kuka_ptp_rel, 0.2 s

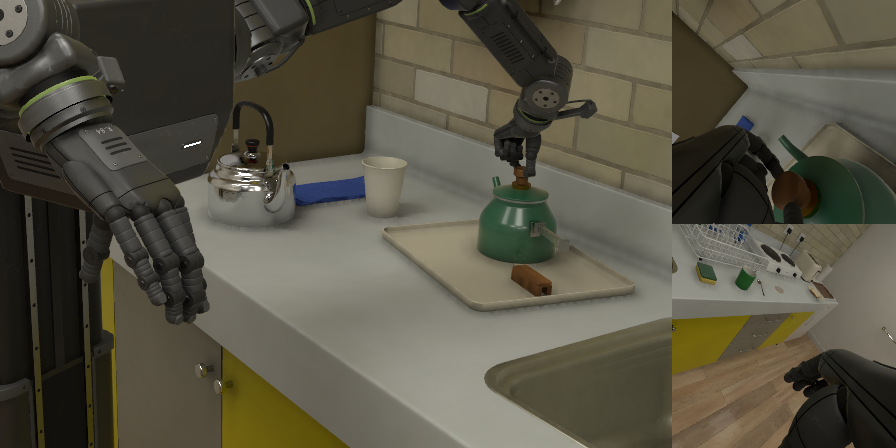R joints 24 89 -3 119 -98 76 -150, 446 -389 336, 0 0 -100, 100 0 0, 81, tips 13 -10 103, 18 89 104, 3 90 105, -11 90 102, -24 88 86. L joints -46 123 -32 67 122 -52 116, 262 739 140, 0 1 -100, 74 -67 -1, 14, tips 15 -20 90, 15 -57 91, 6 -38 53, -9 -35 47, -18 -35 43. Torso joints 848. Base. Camera 946 -930 626, -50 80 -31, 84 54 4

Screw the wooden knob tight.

R: PTP_REL {A1 0.07, A2 -0.14, A3 0.01, A4 -0.05, A5 -0.06, A6 0.14, A7 -0.06}
L: PTP_REL {A1 5.68, A2 2.83, A3 -8.89, A4 9.85, A5 -11.43, A6 17.23, A7 -3.63}
L: GRIP(0.0)
